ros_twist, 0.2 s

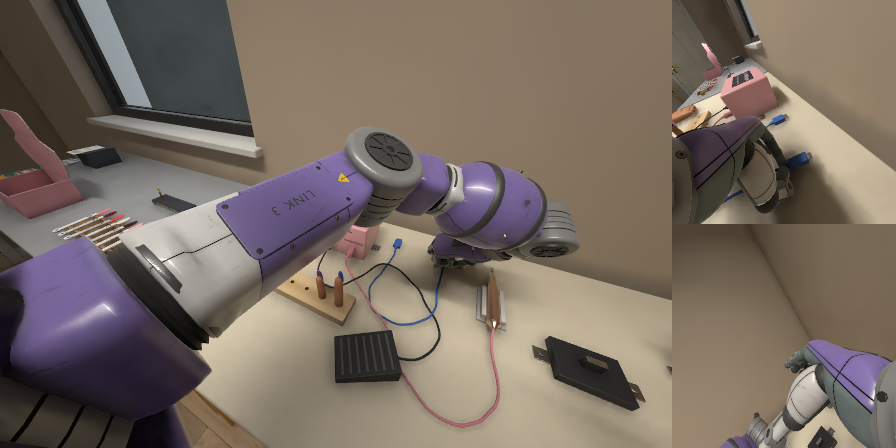R 434 -162 410, 53 73 -43, 81 -59 0, 96, tips 15 -12 123, 21 106 124, 4 106 125, -13 107 122. L 638 127 11, 24 5 -97, 20 -98 0, 0, tips 17 -37 106, 19 -52 107, 6 -44 63, -10 -42 56. Base. Head 43 36. Camera 182 60 404, 59 55 -58, 68 -73 0

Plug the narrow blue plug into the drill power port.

right_twist: {linear: {x: 0.000, y: 0.000, z: 0.000}, angular: {x: 0.00, y: 0.00, z: 0.00}}
right_gripper: {position: 0.096}
right_thumb: {thumb_x: 0.000, thumb_y: 0.000, thumb_z: 0.000}
right_index: {index_x: 0.000, index_y: 0.000, index_z: 0.000}
right_middle: {middle_x: 0.000, middle_y: 0.000, middle_z: 0.000}
right_ring: {ring_x: 0.000, ring_y: 0.000, ring_z: 0.000}
left_twist: {linear: {x: -0.050, y: 0.033, z: 0.133}, angular: {x: 0.13, y: -0.29, z: 0.38}}
left_gripper: {position: 0.000}
left_thumb: {thumb_x: 0.000, thumb_y: 0.000, thumb_z: 0.000}
left_index: {index_x: 0.000, index_y: 0.000, index_z: 0.000}
left_middle: {middle_x: 0.000, middle_y: 0.000, middle_z: 0.000}
left_ring: {ring_x: 0.000, ring_y: 0.000, ring_z: 0.000}
cmd_vel: {linear: {x: 0.000, y: 0.000}, angular: {z: 0.00}}
head: {pan: 0.00, tilt: 0.00}
